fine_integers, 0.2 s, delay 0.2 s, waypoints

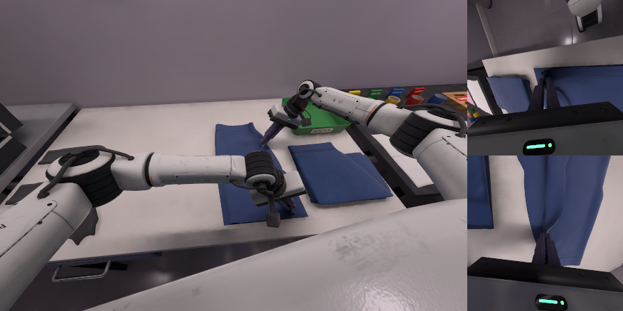R 569 -274 853, 8 45 -89, 15 88 46, 2. L 272 -240 871, -9 -49 -87, 15 85 -50, 7. Base. Head -15 52. Camera 143 -19 1360, 59 -16 -79, -26 -97 0
56912,-27365,85296,2611,30029,7262,225,27246,-24015,87094,-2583,-29818,7965,687,0,0,0,-2628,9071

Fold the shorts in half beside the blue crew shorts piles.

56868,-27616,84840,2630,30152,6899,0,27079,-24628,86054,-2572,-29780,8140,400,1,0,3,-2588,9063
